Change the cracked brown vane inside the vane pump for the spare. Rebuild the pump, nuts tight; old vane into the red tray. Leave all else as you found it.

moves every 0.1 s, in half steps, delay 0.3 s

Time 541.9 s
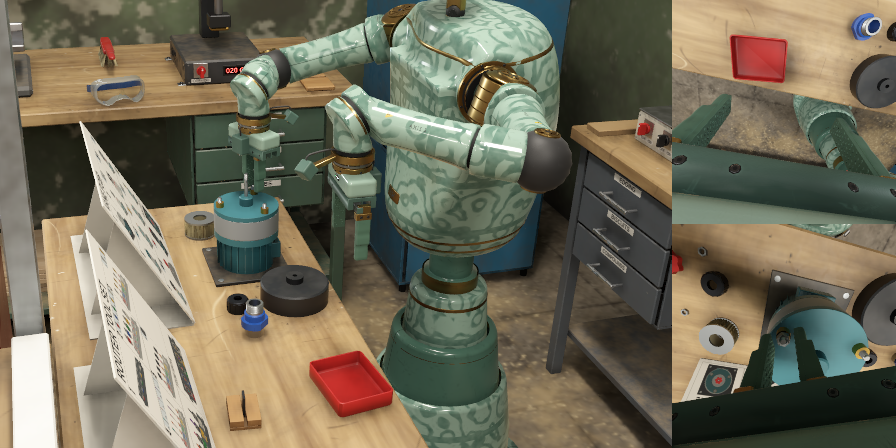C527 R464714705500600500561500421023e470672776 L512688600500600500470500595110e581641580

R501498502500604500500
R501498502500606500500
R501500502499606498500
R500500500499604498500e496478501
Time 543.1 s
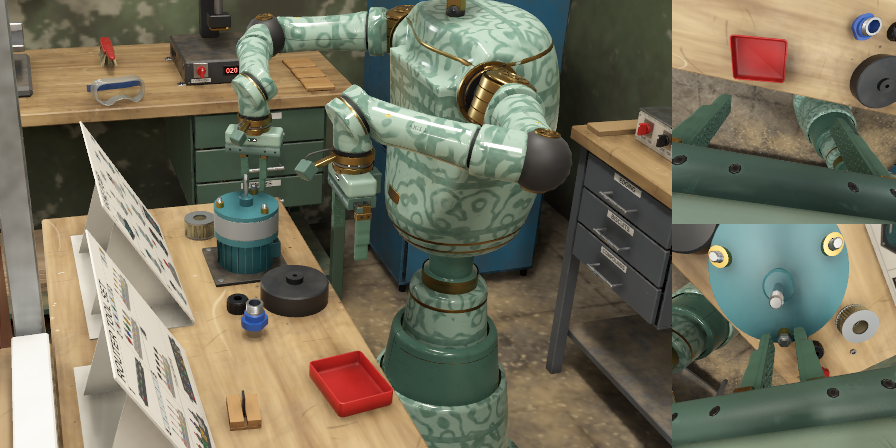C527 R464714705499600500402499519023e466653777 L512688600500600500470500595110e581641580

R500498500500606500500
R500498500500604500500
R501498502500606500500
R502500501500604500500
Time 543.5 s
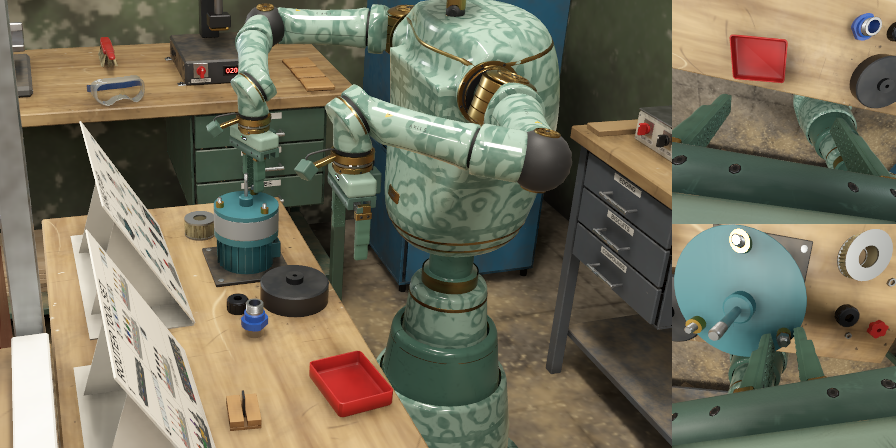C527 R464714705500600500446500584023e466647776 L512688600500600500470500595110e581641580

R502500501500580500500
R501498502500538500500
R500498500
hold
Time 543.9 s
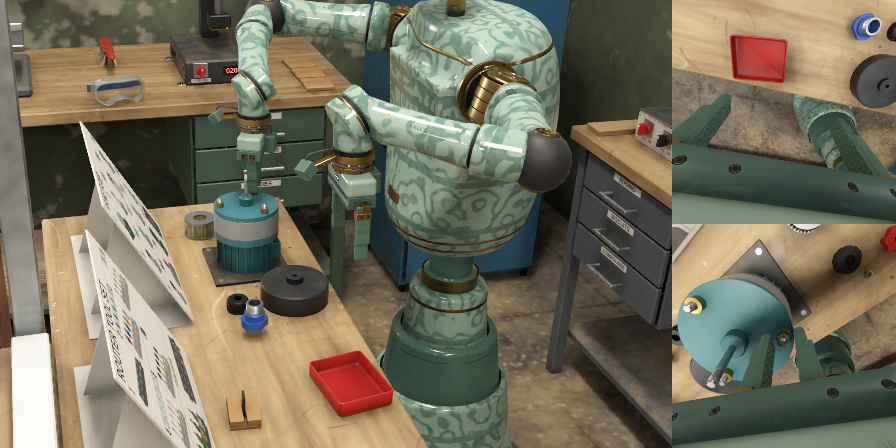C527 R464714705500600500521500598023e466640775 L512688600500600500470500595110e581641580

hold
R501500502500500500477
hold
hold
hold
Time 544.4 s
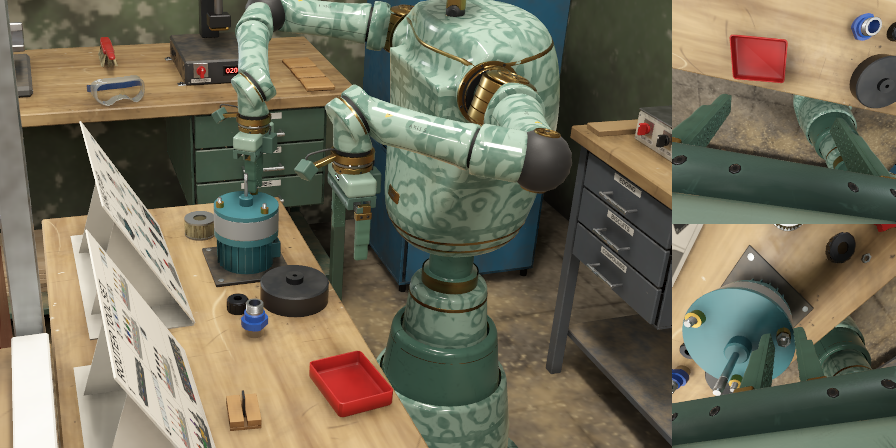C527 R464713705500600500530500595023e466639774 L512688600500600500470500595110e581641580

R501498502500476500500e499514502
R501498502500432500500
R501498502500404500500
R501498502500396500500
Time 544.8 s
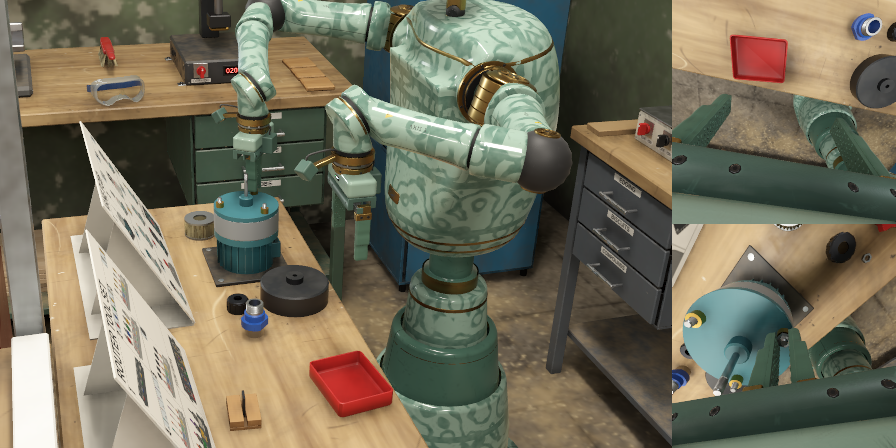C527 R464714705500600500530500595012e466639775 L512688600500600500470500595110e581641580

R501498502500394500500
R501498502500396500500
R501498502500396500500
R501498502500396500500
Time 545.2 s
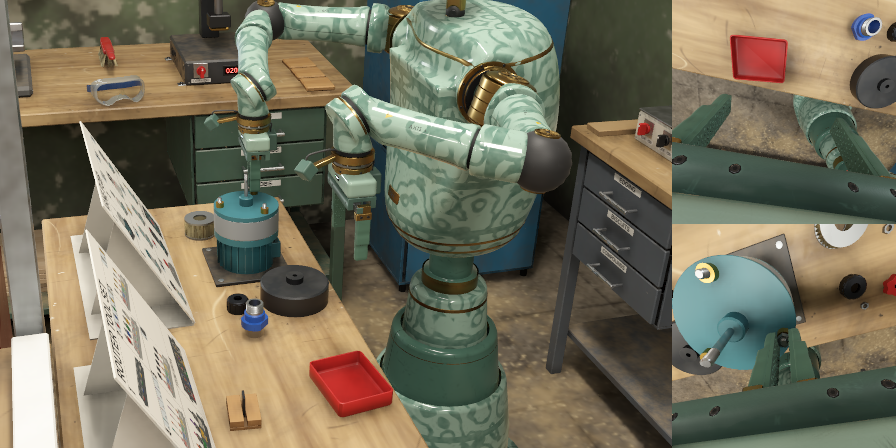C527 R464714705500600500467500594012e465644776 L512688600500600500470500595110e581641580

R502498501500394500500
R502498501500394500500e503534503
R502498501500394500500
R502498501500396500500
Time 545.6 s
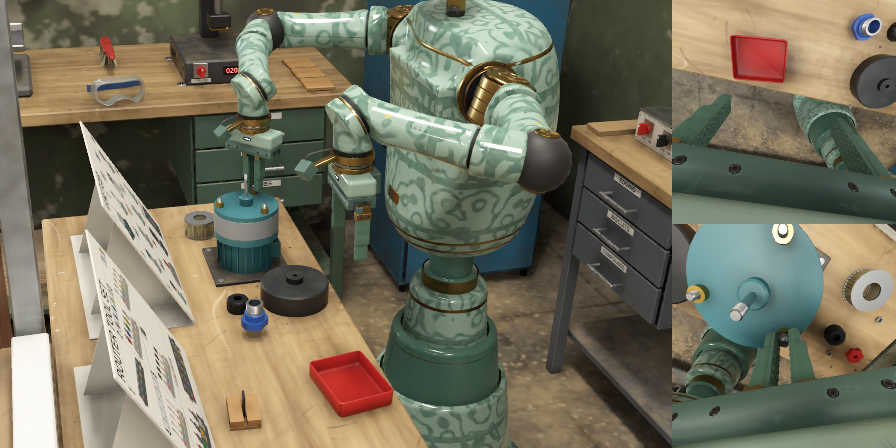C527 R464714705500600500409500542012e466650777 L512688600500600500470500595110e581641580

R502498501500396500500
R502498501500396500500
R502498501500396500500
R502498501500394500500
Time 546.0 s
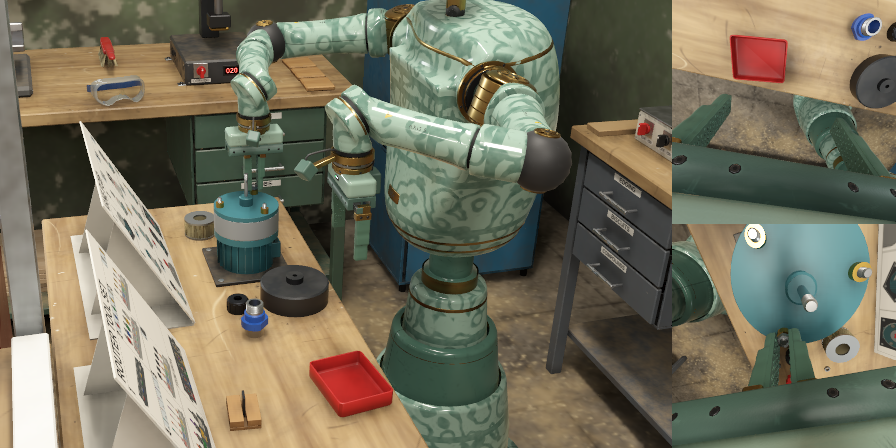C527 R464714705500600500407500463012e466657777 L512688600500600500470500595110e581641580

R502498501500394500500e506532498
R502498501500396500500
R502498501500396500500
R502498501500396500500
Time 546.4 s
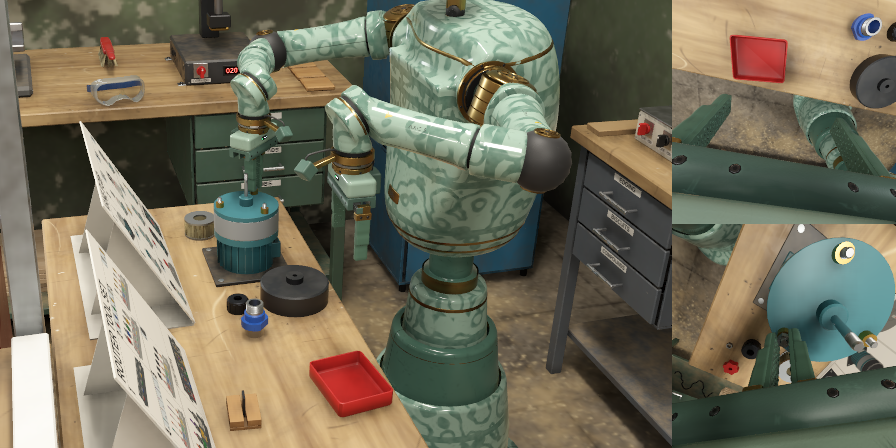C527 R464714705500600500463500407012e467662777 L512688600500600500470500595110e581641580

R502498501498396501500
R502498501498396501500e511534497
R502498501500396500500
R502498501500396500500
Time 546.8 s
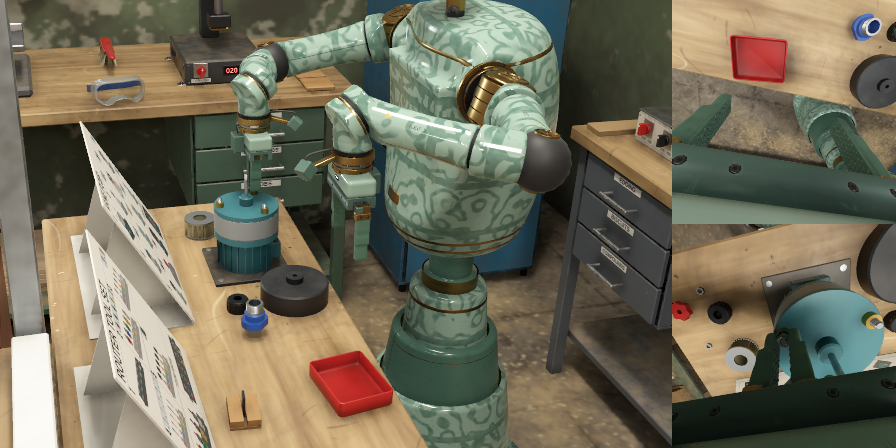C527 R464714705500600500541500409012e469669777 L512688600500600500470500595110e581641580

R502498501500394500500e512530492
R501498502500394500500
R501498502500420500500
R501498502500462500500
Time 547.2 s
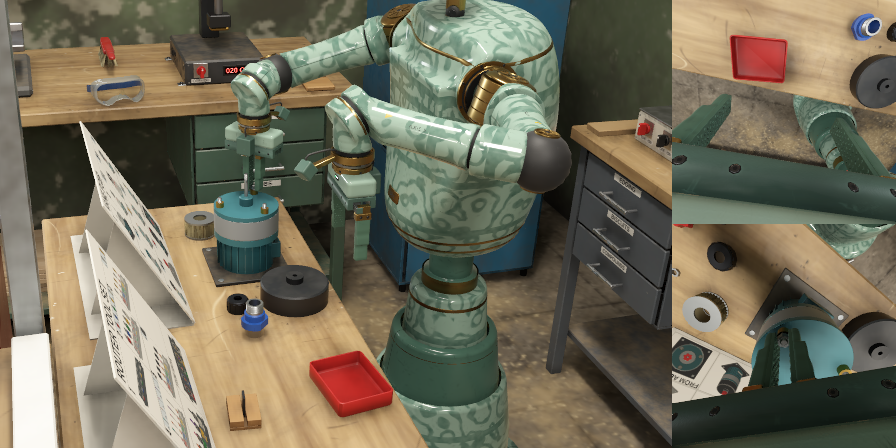C527 R464714705500600500594500466012e471675775 L512688600500600500470500595110e581641580

hold
hold
R501498502500500500511
hold
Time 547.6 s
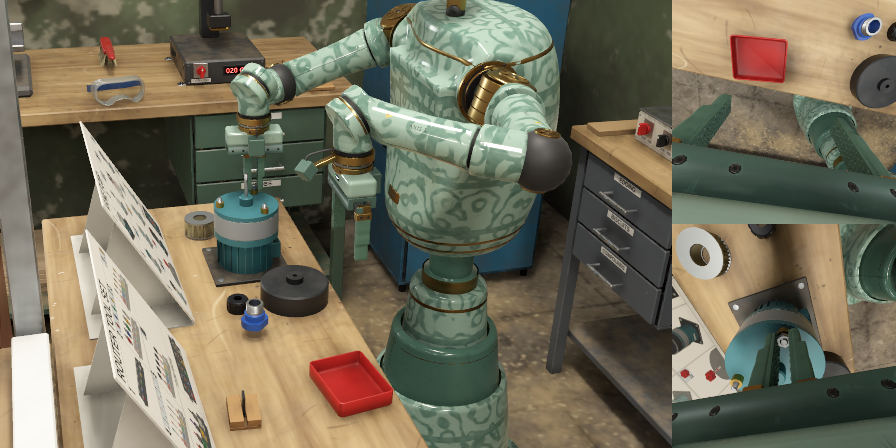C527 R464714705500600500598500522012e473680774 L512688600500600500470500595110e581641580

hold
hold
R502500499500508500500
R502500499500546500500
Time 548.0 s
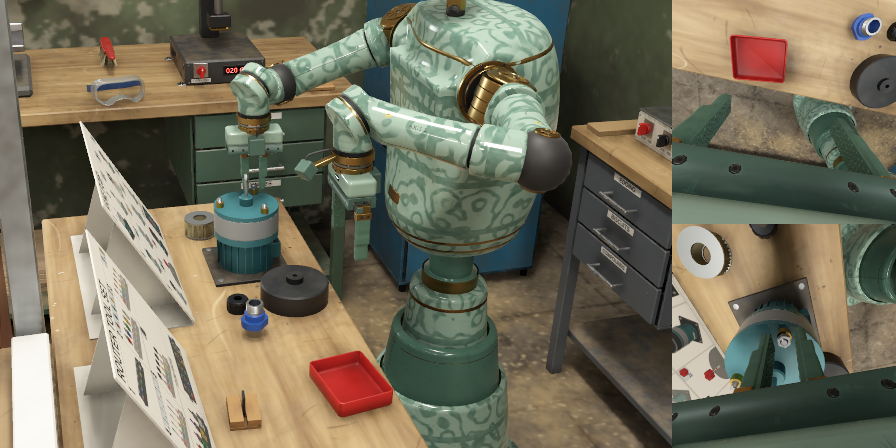C527 R464713706500600500597500523023e473680774 L512688600500600500470500595110e581641580

R501498502500586500500e492480507
R501498502500602500500
R502498499500602500500
R502500499500604500500
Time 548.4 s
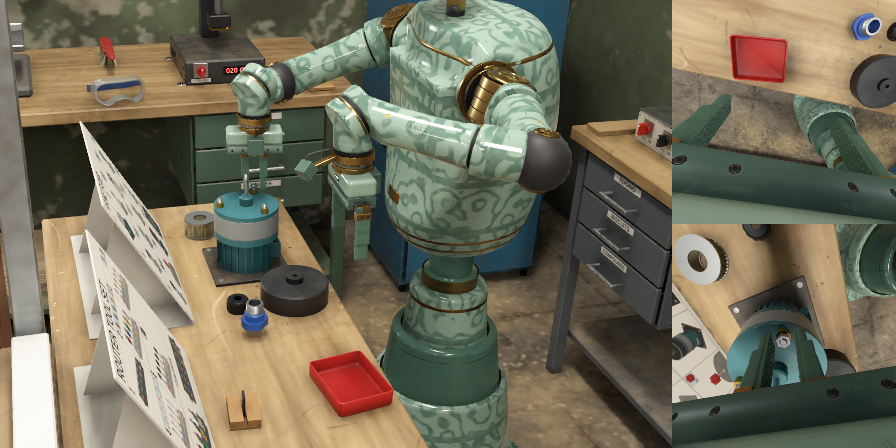C527 R464714705500600500600500507023e472678774 L512688600500600500470500595110e581641580

R500500500500606500500e491476505
R501498502500604500500
R501498502500604500500
R500498500500604500500
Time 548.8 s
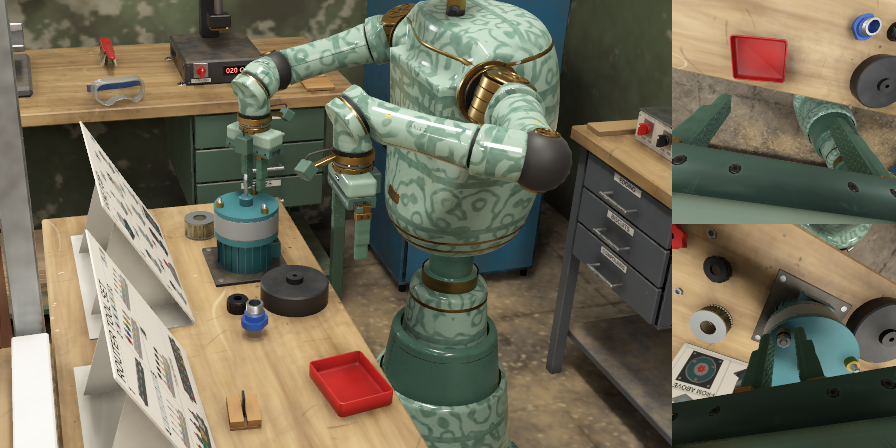C527 R464713705500600500575500434023e470672776 L512688600500600500470500595110e581641580

R500498500499604498500
R500498500500606500500e495476504
R501500502500604500500
R502500499500604500500
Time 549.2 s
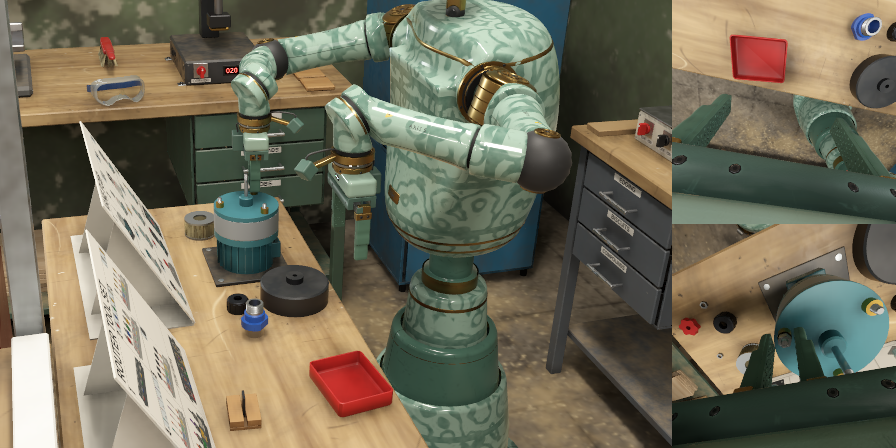C527 R464713705500600500505500400023e468666777 L512688600500600500470500595110e581641580

R500498500500604500500
R500498500500604500500
R501498502500606500500
R502498501500604500500e498478501
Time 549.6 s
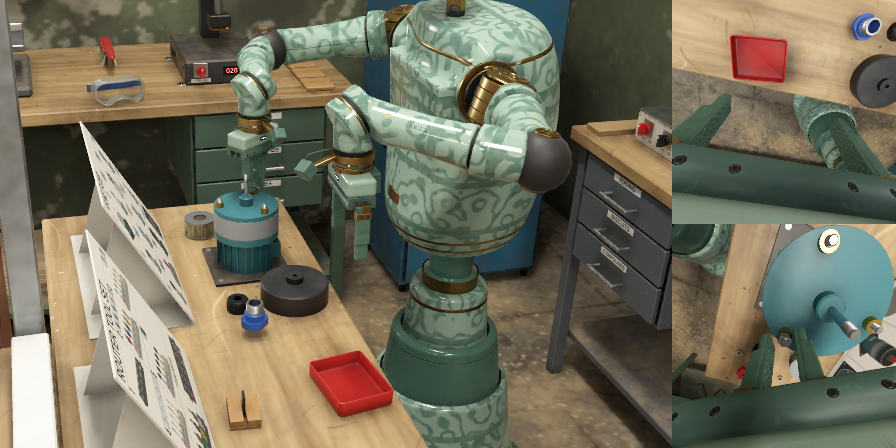C527 R464713705500600500431500428023e467660777 L512688600500600500470500595110e581641580

R502498499500604500500
R502500499500604500500
R500500500500604500500
R501498502500606500500
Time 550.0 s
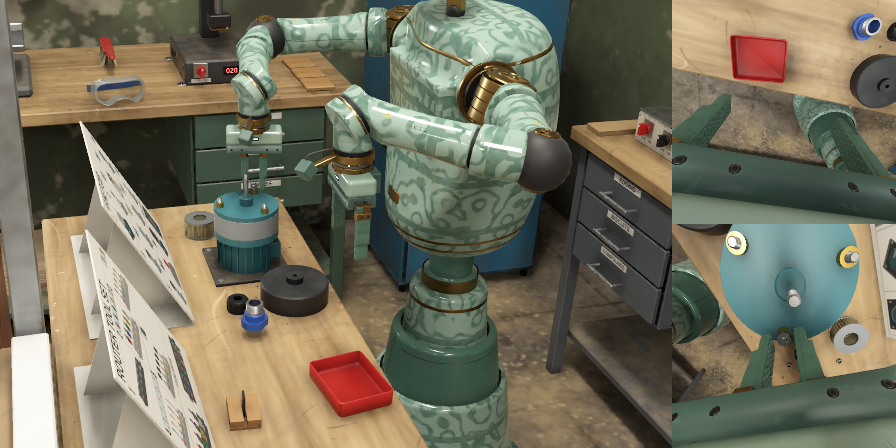C527 R464713705500600500400500500023e466653777 L512688600500600500470500595110e581641580

R501498502500604500500
R500498500498604501500
R500498500498606501500
R501498502499604498500
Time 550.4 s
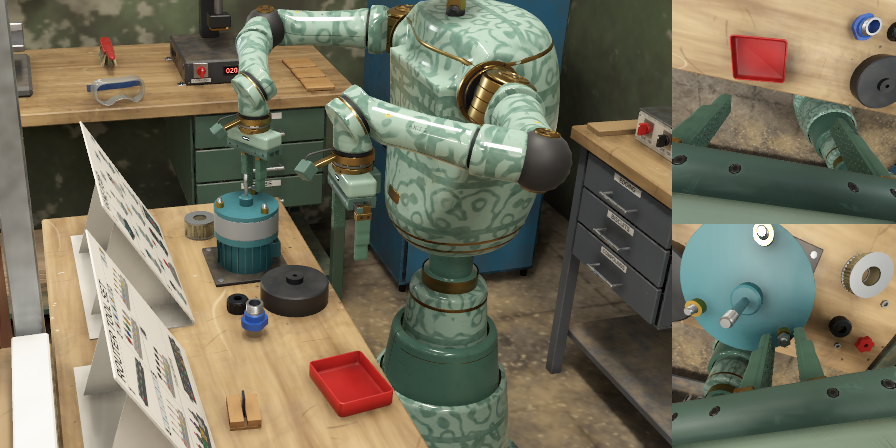C527 R464713705500600500430500572023e466647776 L512688600500600500470500595110e581641580

R502498499499596498500
R502498499500560500500e501490496
hold
R499500502500502500500
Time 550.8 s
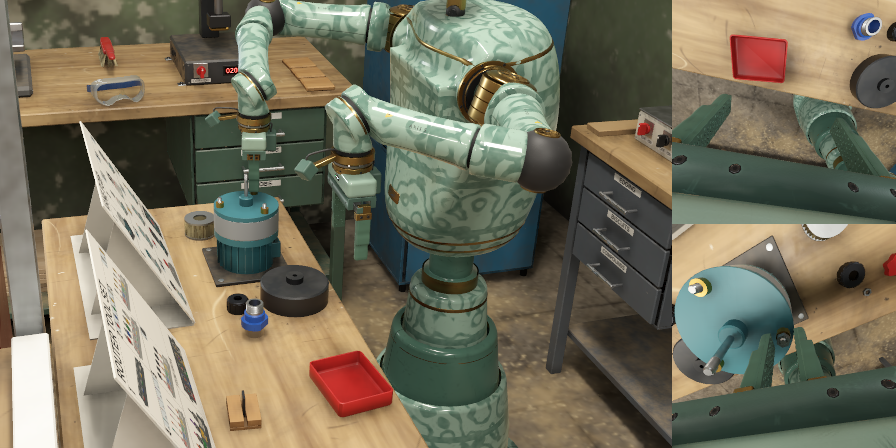C527 R464713705500600500503500600023e466640775 L512688600500600500470500595110e581641580

hold
hold
hold
R502500499500500500477
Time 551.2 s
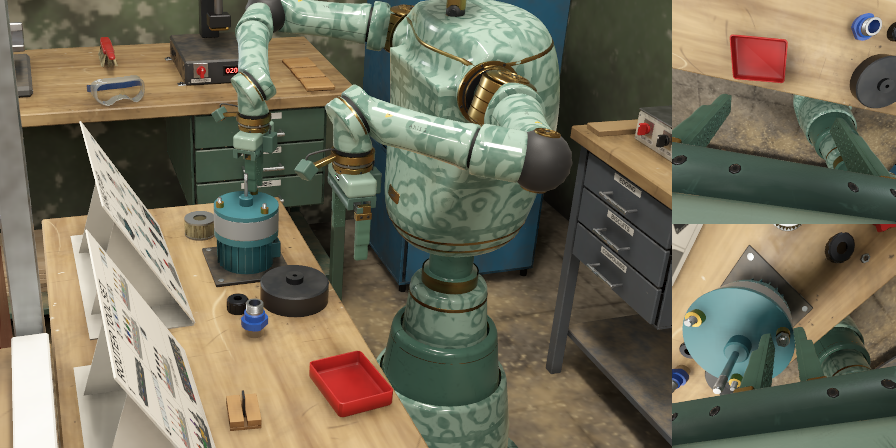C527 R464713705500600500530500595023e466639775 L512688600500600500470500595110e581641580

hold
hold
hold
R501498502500476500500
R501498502500434500500
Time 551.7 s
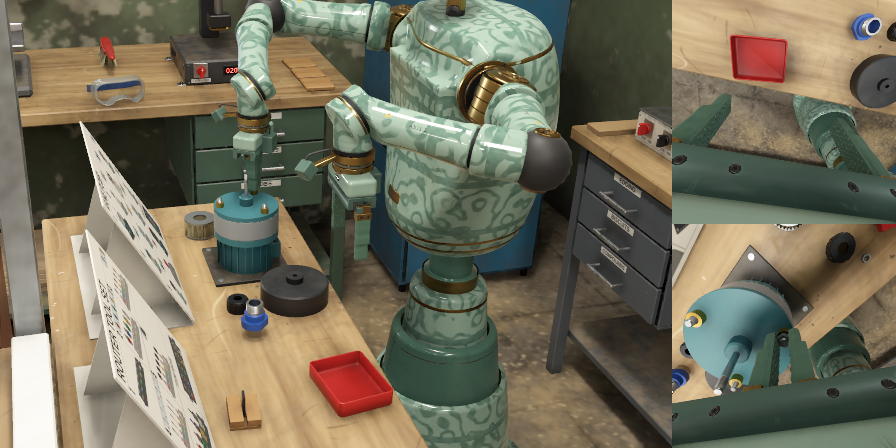C527 R464713705500600500530500595012e466639775 L512688600500600500470500595110e581641580

R501498502500404500500
R502498501500396500500
R502498501500394500500
R502498501500394500500
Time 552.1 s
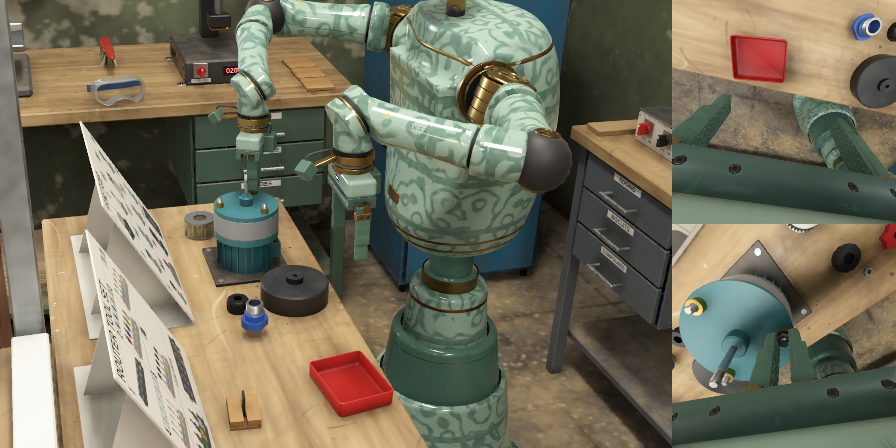C527 R464713705500600500507500600012e466641775 L512688600500600500470500595110e581641580

R502498501500396500500
R502498501500396500500
R502498501500396500500
R502498501500396500500
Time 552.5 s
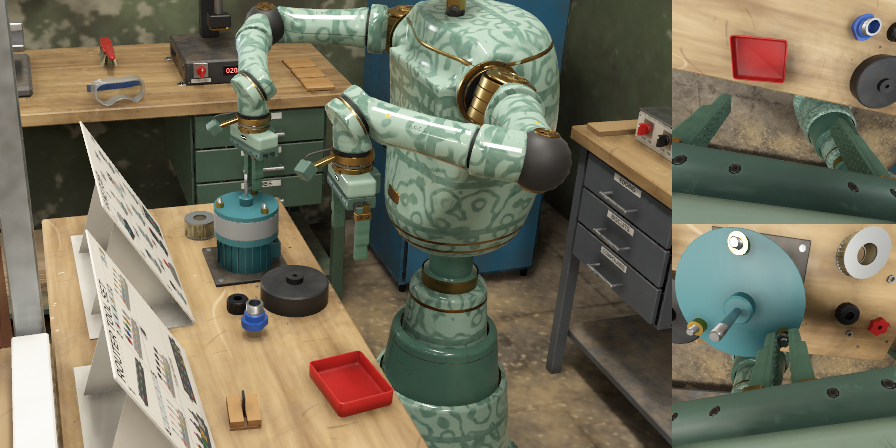C527 R464713705500600500432500574012e466647776 L512688600500600500470500595110e581641580

R502498501500394500500e503534503
R502498501500396500500
R502498501500394500500
R502498499500394500500
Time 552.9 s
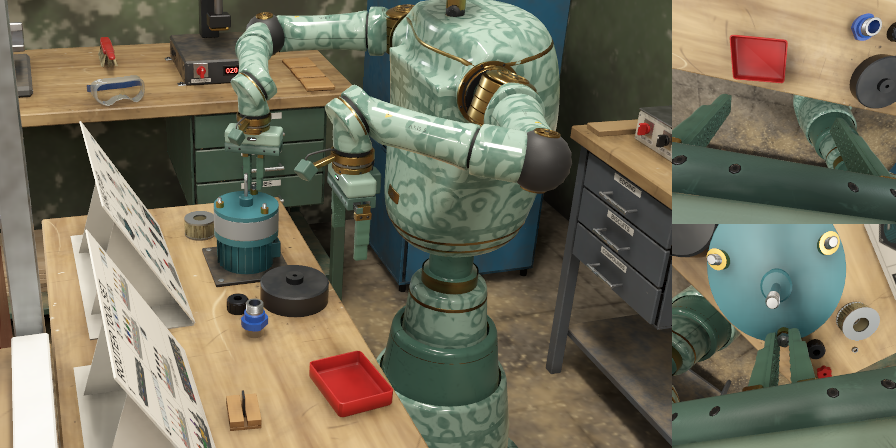C527 R464713705500600500400500502012e466653777 L512688600500600500470500595110e581641580

R502498499500396500500
R502498499500396500500
R502498499500396500500e506532498
R502498499500396500500
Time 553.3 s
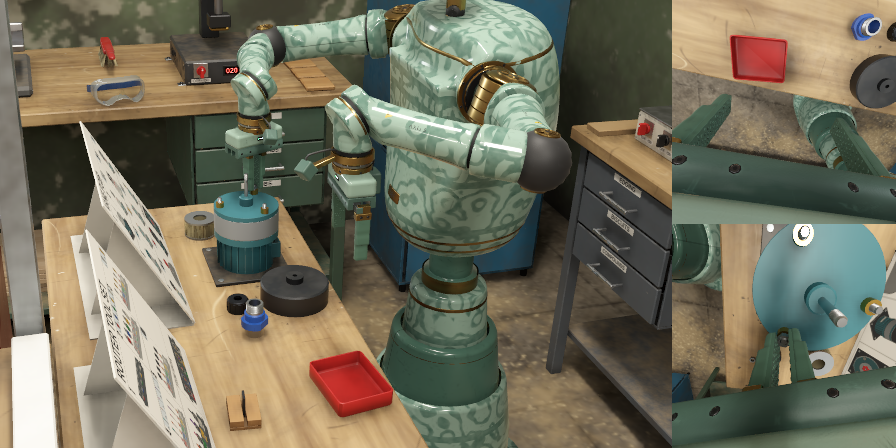C527 R464713705500600500429500429012e467659777 L512688600500600500470500595110e581641580

R502498499500396500500
R502498499500396500500
R502498499500396500500e509532495
R502498499500396500500
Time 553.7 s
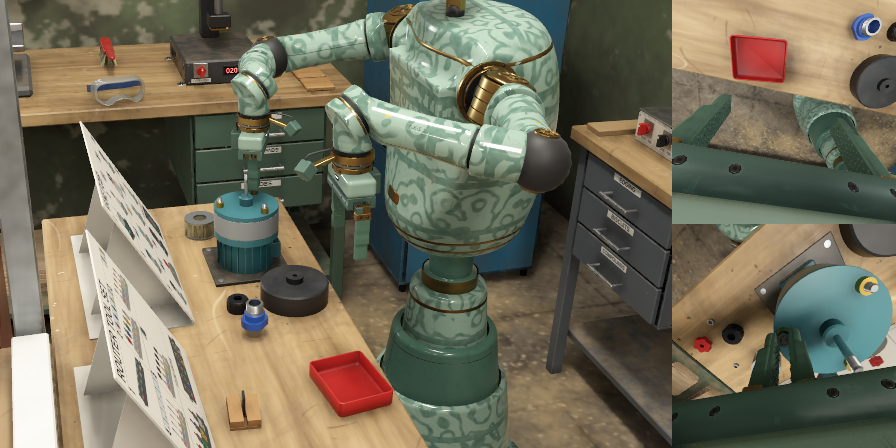C527 R464713705500600500502500400012e468666777 L512688600500600500470500595110e581641580

R502498499498396501500
R502498499498396501500
R502498499500396500500e512532492
R502498499500394500500
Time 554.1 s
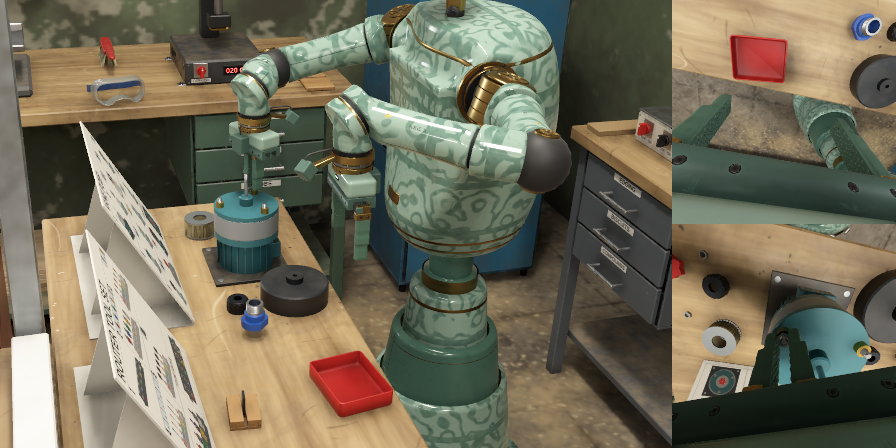C527 R464713705500600500573500432012e470672776 L512688600500600500470500595110e581641580

R502498499500420500500
R502498499500462500500
hold
hold
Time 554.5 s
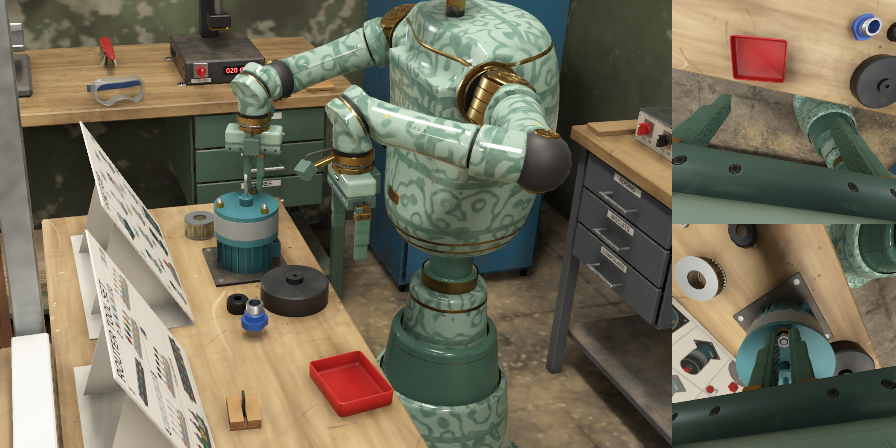C527 R464713705500600500600500506012e472678774 L512688600500600500470500595110e581641580

R502498499500500500511
hold
hold
hold
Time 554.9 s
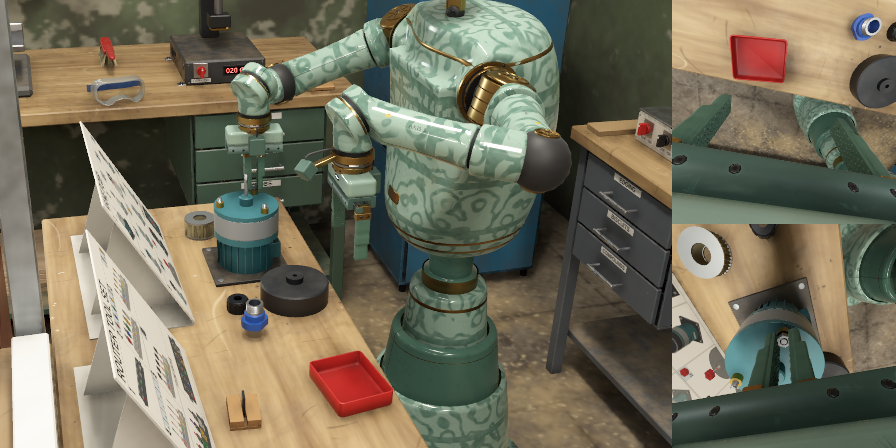C527 R464713705500600500597500522012e473680774 L512688600500600500470500595110e581641580

R501500502500508500500
R501500502500546500500
R502498499500586500500e492480507
R500498500500602500500
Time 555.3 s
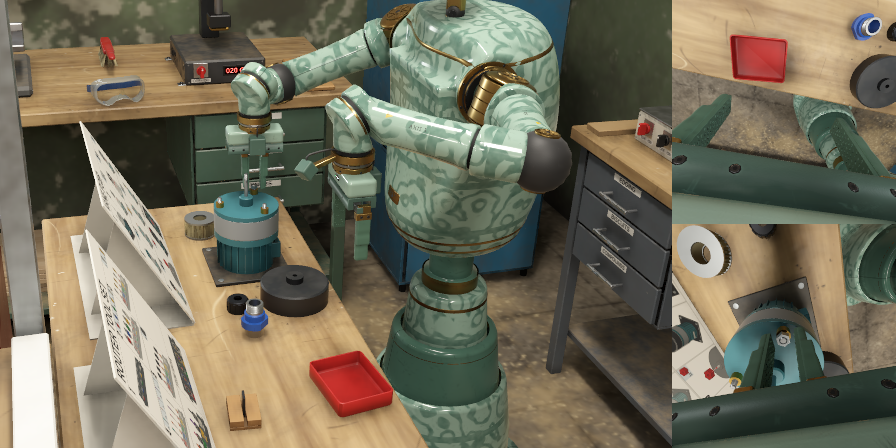C527 R464713705500600500598500522023e472679774 L512688600500600500470500595110e581641580

R500500500500604500500
R500500500498604501500
R501498502498604499500e492474509
R501498502499604498500
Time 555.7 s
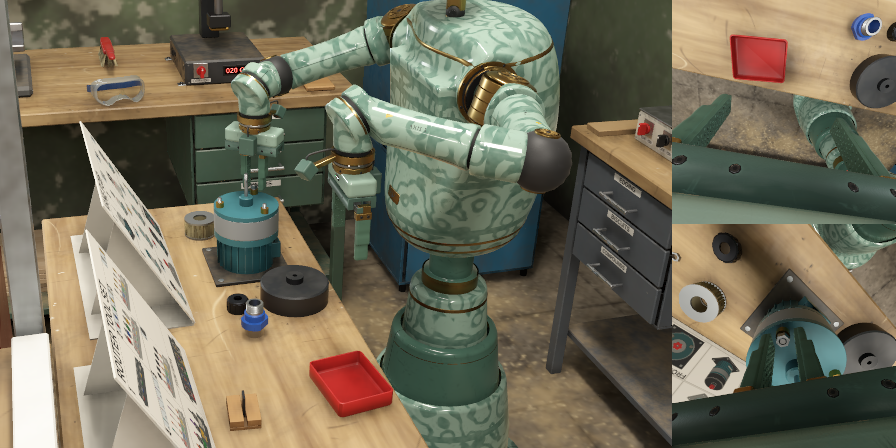C527 R464713705500600500591500459023e471675775 L512688600500600500470500595110e581641580

R502498499500604500500
R502498499500606500500
R500498500500604500500e494476502
R501498502500604500500
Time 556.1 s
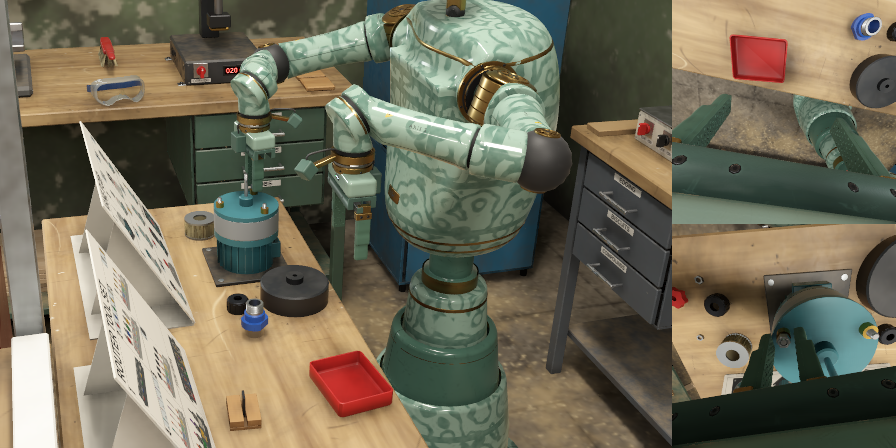C527 R464713705500600500534500406023e469669777 L512688600500600500470500595110e581641580

R501500502500606500500
R500498500499604498500
R500498500499604498500
R500498500500604500500
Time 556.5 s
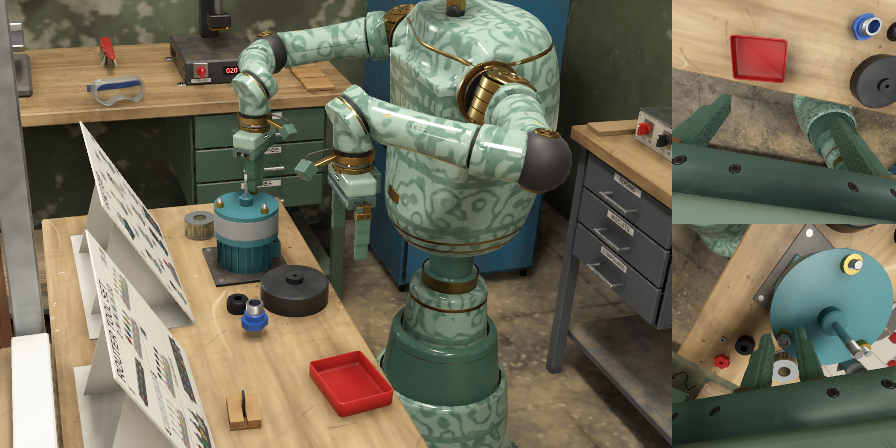C527 R464713705499600500456500410023e467662777 L512688600500600500470500595110e581641580

R502498501500606500500e498478499
R502498501500606500500
R500500500499604498500
R500500500499604498500
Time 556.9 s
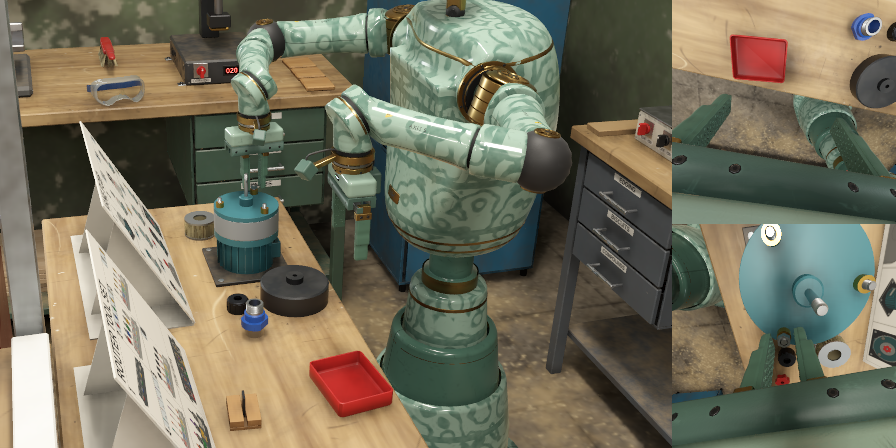C527 R464713705500600500405499469023e466656777 L512688600500600500470500595110e581641580

R500498500500604500500
R500498500500606500500
R502498501500606500500
R501498502500604500500
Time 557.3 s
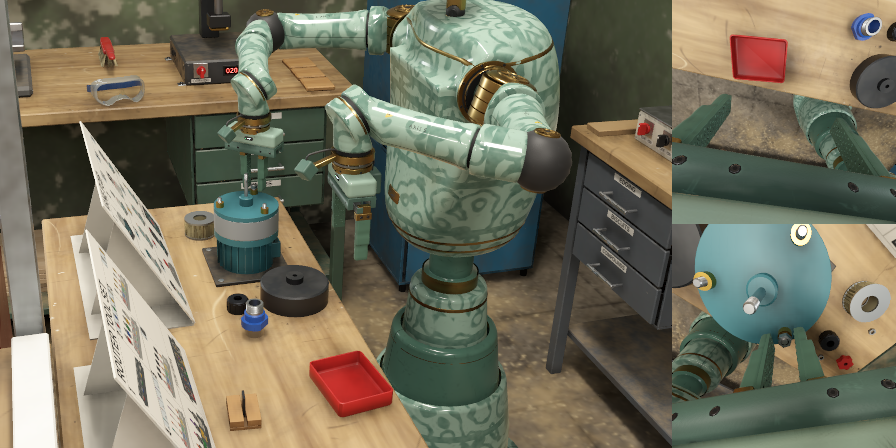C527 R464713705500600500412500547023e466650777 L512688600500600500470500595110e581641580

R500498500500604500500
R502500499500606500500
R502500499500598500500
R501498502500560500500
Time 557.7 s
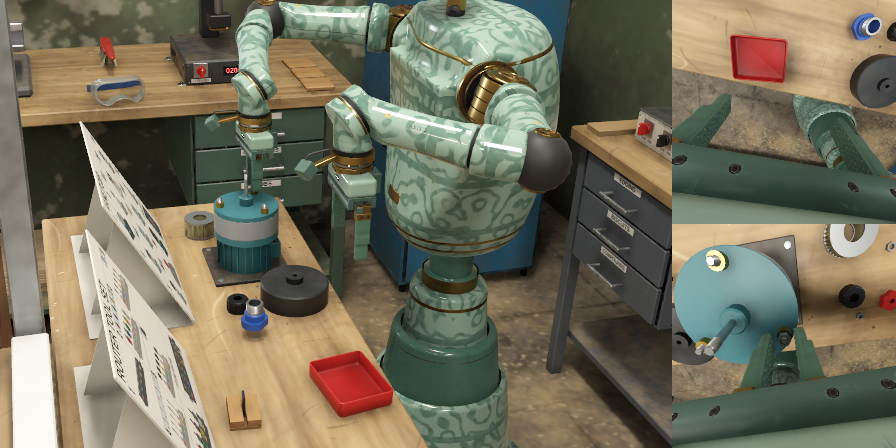C527 R464713705500600500473500596023e466643776 L512688600500600500470500595110e581641580

R501498502500520500500
Re499506504
hold
hold
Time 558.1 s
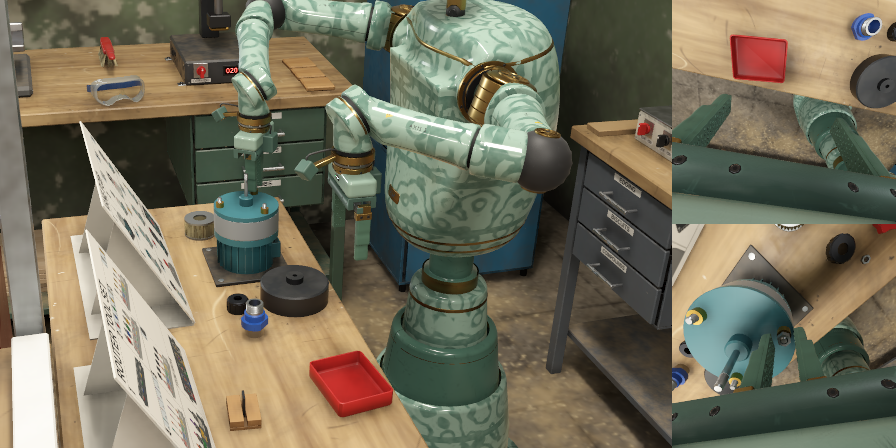C527 R464713705500600500530500596023e466637774 L512688600500600500470500595110e581641580

R500498500500500500477
hold
R500500500
hold
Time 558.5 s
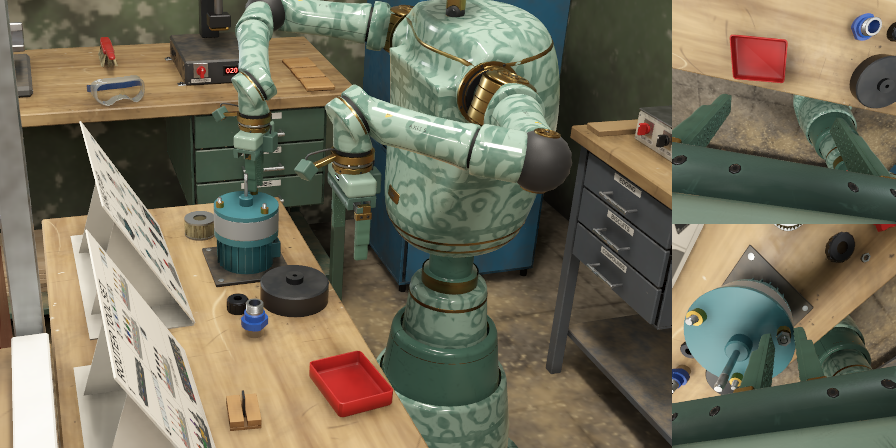C527 R464713705500600500530500595021e466638774 L512688600500600500470500595110e581641580

R500500500500492500500
R500500500500454500500
R500500500500416500500
R500500500500398500500
R500500500499394498500
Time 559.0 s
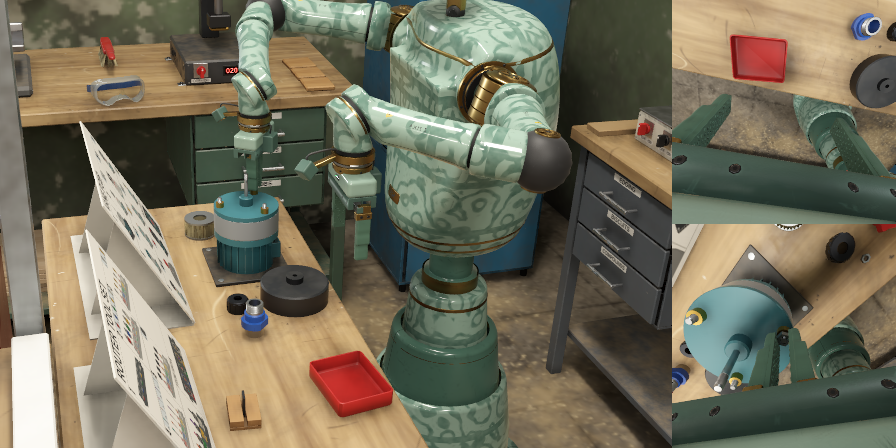C527 R464713705500600500528500596012e466638774 L512688600500600500470500595110e581641580

R499500498499394498500
R499500498498396501500
R499500498498396501500
R499500498500396500500
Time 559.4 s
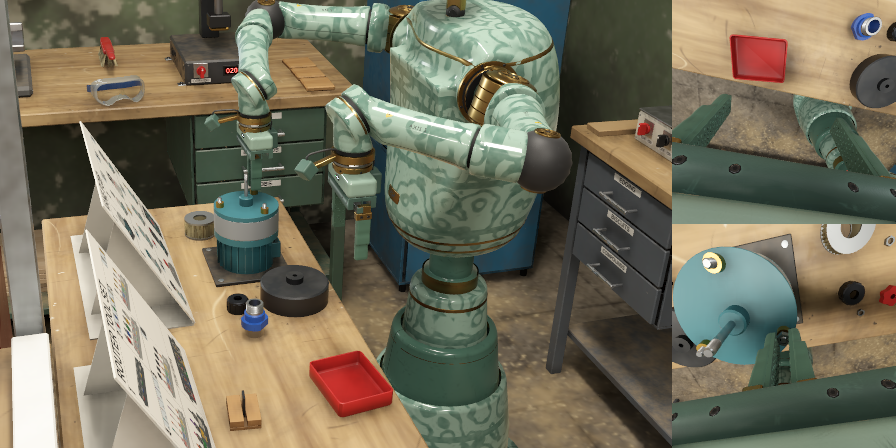C527 R464713705500600500457500591012e466644776 L512688600500600500470500595110e581641580

R501500498500396500500e502534506
R501500498498394501500
R501500498498394501500
R501498498500396500500
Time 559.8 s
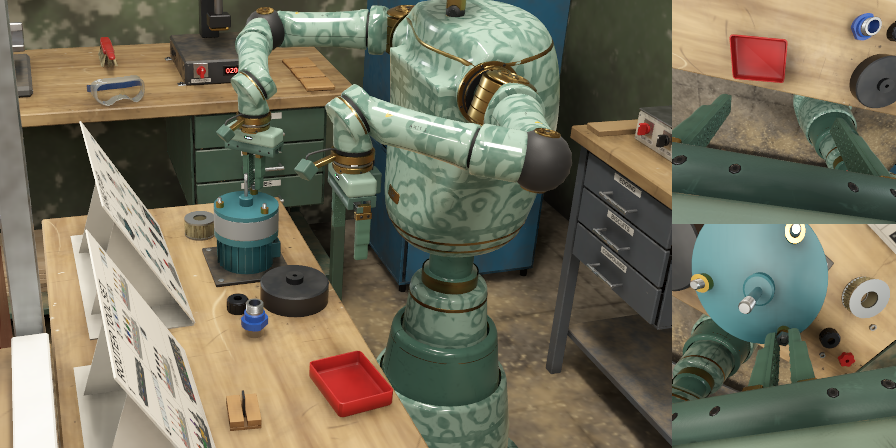C527 R464713705500600500405500532012e466650777 L512688600500600500470500595110e581641580

R501498498500396500500
R503498497498396499500
R503498497498394499500e506536498
R503498497500396500500
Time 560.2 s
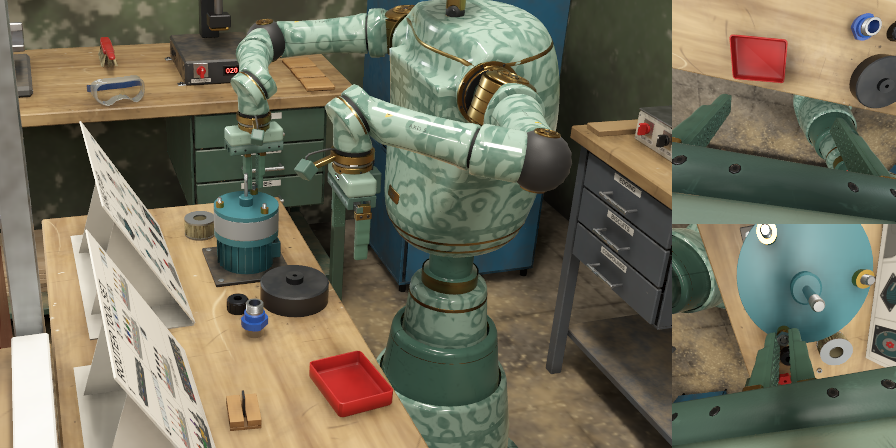C527 R464713705500600500411500454012e466656777 L512688600500600500470500595110e581641580

R503498497500396500500
R503498497498396501500
R504498499498396501500
R504498499500394500500e509534495
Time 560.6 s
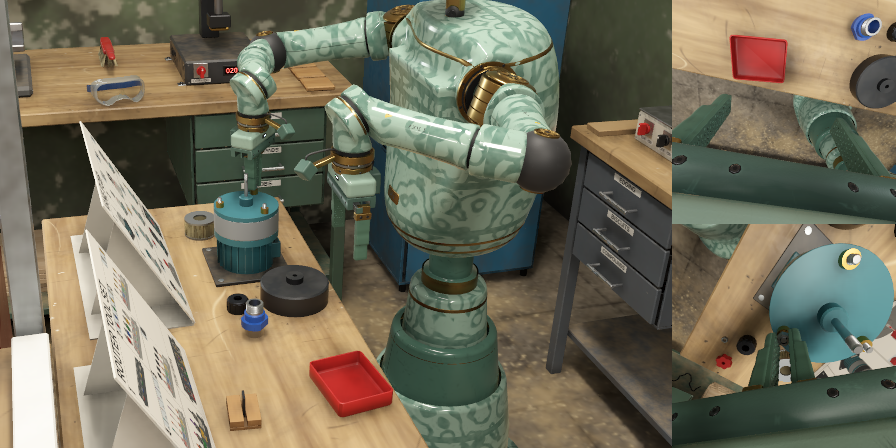C527 R464713705500600500472500404012e467663777 L512688600500600500470500595110e581641580

R502498499499394498500
R502498499499396498500
R502498499498398501500
R502498499498396501500e513532494
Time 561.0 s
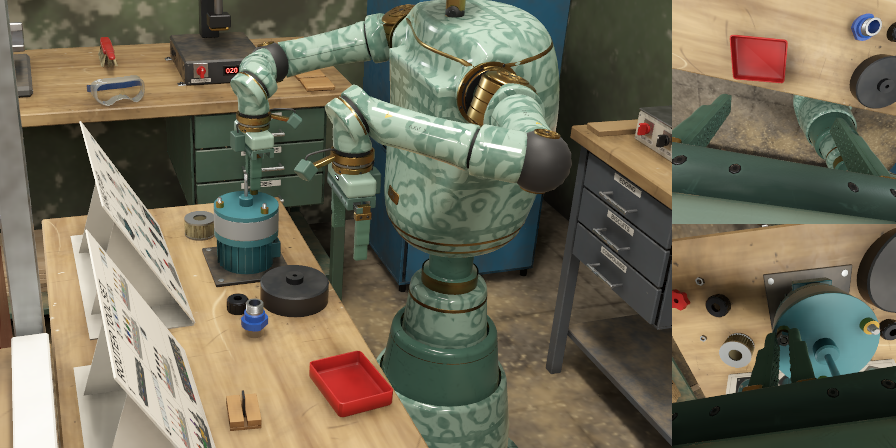C527 R464713705499600500550501413012e469669776 L512688600500600500470500595110e581641580

R502498499500396500500
R500498500500402500500
R500498500500440500500
hold
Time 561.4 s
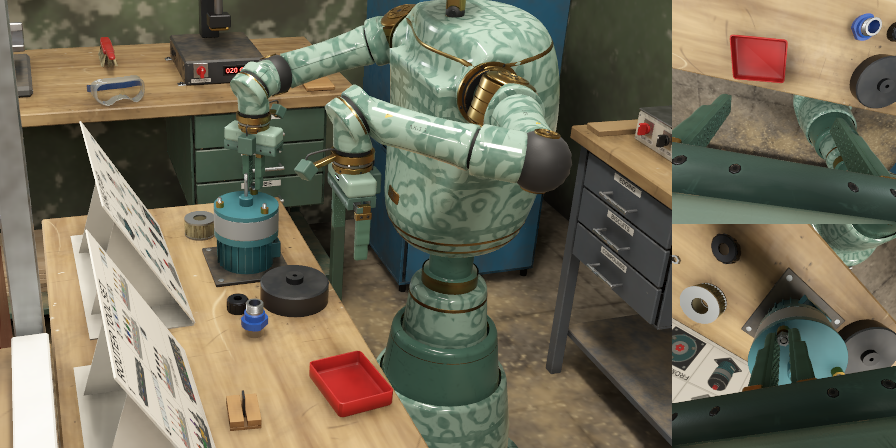C527 R464713705500600500597500476012e471676775 L512688600500600500470500595110e581641580

hold
hold
R500498500498500501511
hold
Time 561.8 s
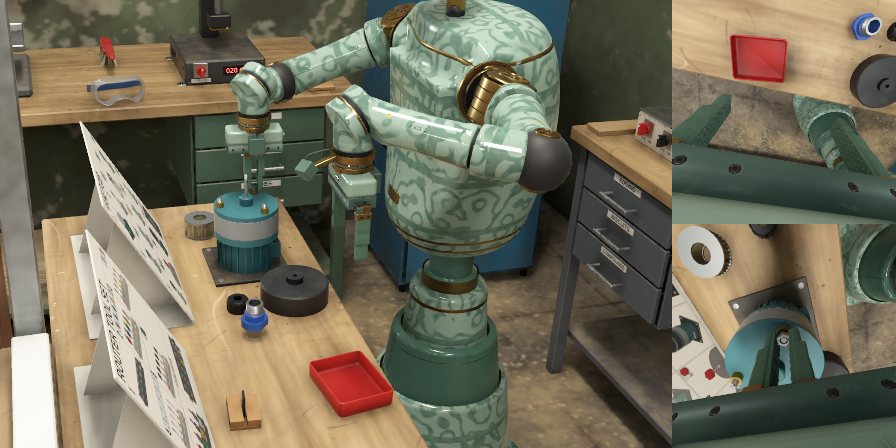C527 R464713705500600500597500522012e472679774 L512688600500600500470500595110e581641580

hold
hold
R501500502502524499500
R501500502502564499500e495486504
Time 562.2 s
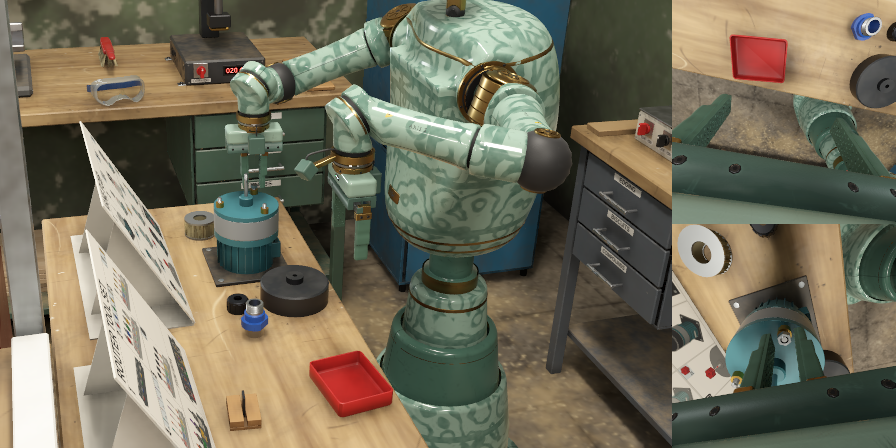C527 R464713705500600499597500522023e472679774 L512688600500600500470500595110e581641580

R500500500500590500500
R502500499500598500500
R501498502500600500500
R501498502500600500500e490476507
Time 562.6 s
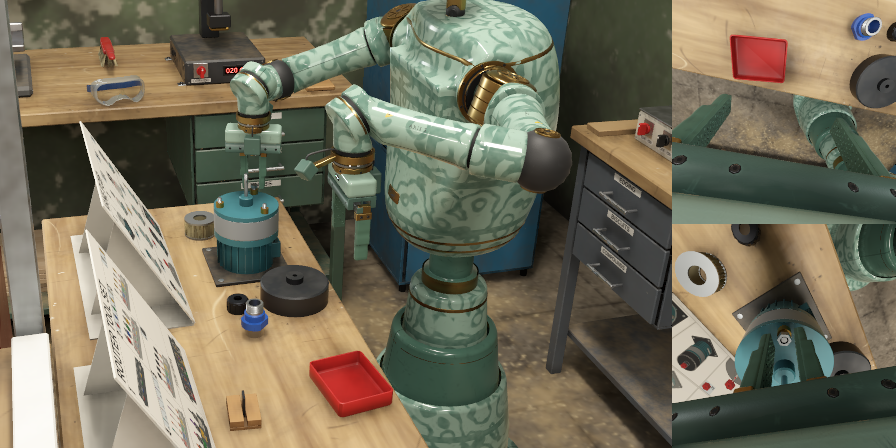C527 R464713705500600500600500491023e472677774 L512688600500600500470500595110e581641580

R500498500500598500500
R500498500500598500500
R500498500500598500500
R502500501500600500500
